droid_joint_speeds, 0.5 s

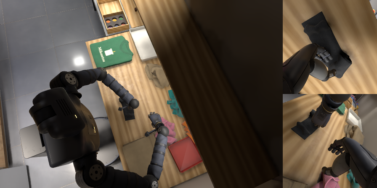R joints 52 35 -79 86 88 -48 -48, 491 -70 883, 0 0 -100, 7 100 0, 55, tips 15 12 124, 21 81 125, 4 82 125, -12 82 122, -28 84 109. L joints 35 24 -75 89 34 -95 -24, 383 173 807, -3 81 -59, -2 59 81, 30, tips 14 -23 124, 21 -69 125, 4 -69 125, -12 -67 122, -27 -69 110. Torso joints 827. Base. Camera 258 -191 2136, 18 27 -95, 92 -38 7

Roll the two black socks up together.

[0.00, 0.00, 0.00, 0.00, 0.00, 0.00, 0.00, 0.43, 0.000, 0.000, 0.000, 0.000, 0.000, 0.000, 0.000, 0.000, 0.000, 0.000, 0.000, 0.000, 0.000, 0.000, 0.000, 0.00, 0.00, 0.04, 0.07, 0.04, 0.00, 0.01, 0.59, 0.000, 0.009, 0.000, 0.000, -0.010, 0.000, 0.000, -0.012, 0.000, 0.000, -0.011, 0.000, -0.001, -0.012, -0.002, 0.000, 0.000, 0.000, 0.000]
